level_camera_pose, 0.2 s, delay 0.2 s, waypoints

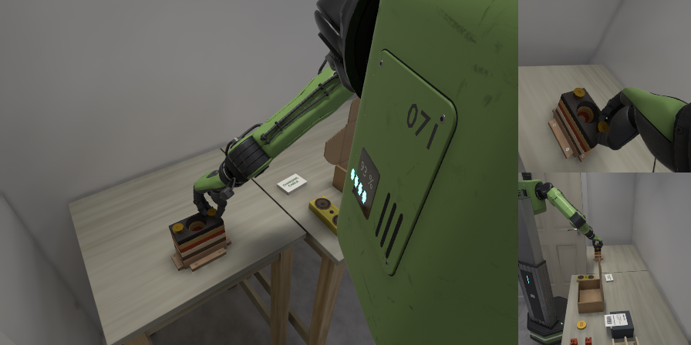R -125 563 555, -1 100 0, -86 -1 51, 17, tips 15 32 124, 24 64 125, 6 63 125, -10 40 63. Base. Camera 686, -1 62 78, 100 2 0
R469641389499600500414499551017t500500500i500500500m500500500r500500500 B500500500

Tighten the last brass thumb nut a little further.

R468641389499600500423499563002t504528489i498486496m499486493r500500495
